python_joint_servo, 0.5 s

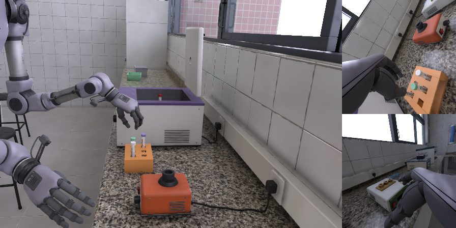R joints -14 8 113 154 34 -94, 502 -228 990, 73 27 -63, 54 -80 28, 96, tips 15 -12 123, 26 105 124, 5 106 125, -16 106 122, -40 102 103. L joints -4 1 115 -2 -63 -21, 480 297 998, 21 26 -94, -95 28 -14, 27, tips 15 -26 124, 22 -68 126, 5 -68 125, -11 -40 66, -27 -37 60. Torso joints 609. Base. Camera 770 -778 1391, -11 95 -29, 99 13 4
right.servo_j([-0.247, 0.137, 1.967, 2.685, 0.592, -1.637])
right.gripper.move(0.096)
right.move_thumb(0.015, -0.012, 0.123)
right.move_index(0.026, 0.105, 0.124)
right.move_middle(0.005, 0.106, 0.125)
right.move_ring(-0.016, 0.106, 0.122)
right.move_little(-0.040, 0.102, 0.103)
left.servo_j([-0.072, 0.015, 2.014, -0.037, -1.108, -0.359])
left.gripper.move(0.027)
left.move_thumb(0.015, -0.026, 0.124)
left.move_index(0.022, -0.068, 0.126)
left.move_middle(0.005, -0.068, 0.125)
left.move_ring(-0.011, -0.040, 0.066)
left.move_little(-0.027, -0.037, 0.060)
torso.move(0.609)
base.move(0.000, 0.000, 0.000)

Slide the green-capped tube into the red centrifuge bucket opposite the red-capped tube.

right.servo_j([-0.247, 0.138, 1.967, 2.686, 0.591, -1.637])
left.servo_j([-0.090, 0.014, 1.960, -0.039, -1.033, -0.355])
left.gripper.move(0.028)
left.move_index(0.023, -0.068, 0.126)
left.move_ring(-0.012, -0.040, 0.065)
